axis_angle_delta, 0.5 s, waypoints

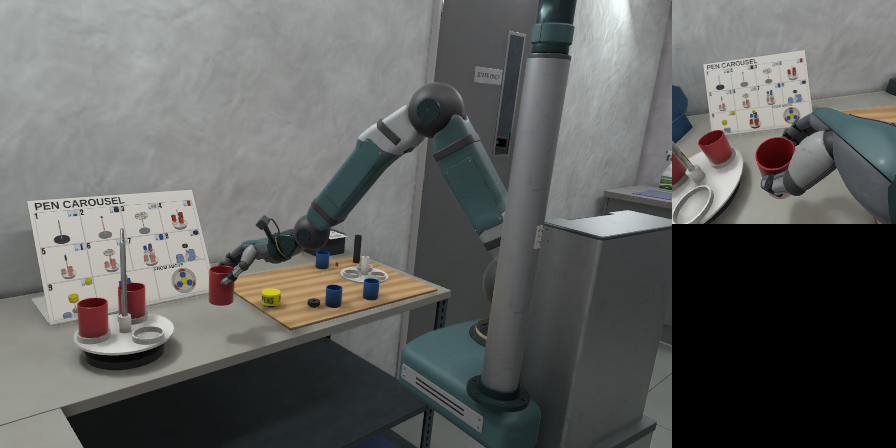R 572 339 150, 19 72 -67, 97 -25 0, 50, tips 15 12 124, 21 78 125, 4 77 125. Camera -502 788 564, 80 -55 -24, -55 -83 7

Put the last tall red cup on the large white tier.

position: -1.8 12.1 -0.4; rotation: 0.02 0.02 1.00 9.9; gripper: 3.6; thumb: 0.1 1.1 -0.1; index: 0.0 -0.8 -0.1; middle: 0.0 -0.4 -0.1
